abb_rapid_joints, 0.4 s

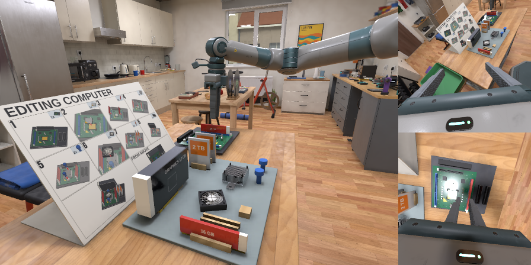R joints 70 51 -62 89 -105 100 47, 659 -395 113, 5 -1 -100, -23 -97 0, 26. L joints 17 94 -7 100 -47 61 -64, 554 481 329, 48 -62 -62, -86 -47 -19, 128. Torso joints 744. Base. Camera 552 478 337, 19 -93 -32, -98 -19 -3
T_ROB_R: MoveAbsJ [69.9,50.6,-62.2,89.3,-105.2,99.7,47.0], vmax, fine, tool0;
T_ROB_R: g_MoveTo 25.8;
T_ROB_L: MoveAbsJ [16.8,94.3,-7.2,100.4,-46.9,61.1,-63.9], vmax, fine, tool0;
T_ROB_L: g_MoveTo 128.0;
Set_torso [744.3];
Set_base [0.0,0.0,0.0];

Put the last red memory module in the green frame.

T_ROB_R: MoveAbsJ [68.9,47.2,-61.9,109.6,-115.6,97.0,67.5], vmax, fine, tool0;
T_ROB_L: MoveAbsJ [16.6,94.2,-6.9,100.4,-47.0,61.2,-63.8], vmax, fine, tool0;
